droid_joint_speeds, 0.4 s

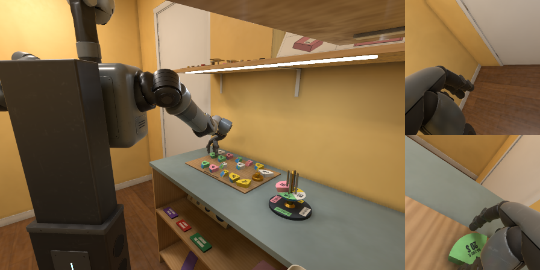R joints 42 28 -1 42 51 -65 -47, 684 -374 44, -8 0 -100, 83 55 -7, 86, tips 17 22 124, 28 96 124, 6 153 101, -17 98 121. L joints -31 75 55 131 84 -82 23, 416 444 408, 0 -1 -100, -100 -1 0, 96, tips 17 13 122, 29 -106 123, 6 -107 125, -18 -107 121. Torso joints 751. Base. Camera -580 -383 495, 97 6 -25, 6 -100 -1

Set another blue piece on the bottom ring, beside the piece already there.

[0.05, -0.02, -0.02, -0.17, 0.03, 0.09, -0.09, 0.10, 0.000, 0.000, 0.000, 0.000, 0.000, 0.000, 0.000, 0.000, 0.000, 0.000, 0.000, 0.000, 0.00, 0.00, 0.00, 0.00, 0.00, 0.00, 0.00, 0.00, 0.000, 0.000, 0.000, 0.000, 0.000, 0.000, 0.000, 0.000, 0.000, 0.000, 0.000, 0.000, 0.000, 0.000, 0.000, 0.000]
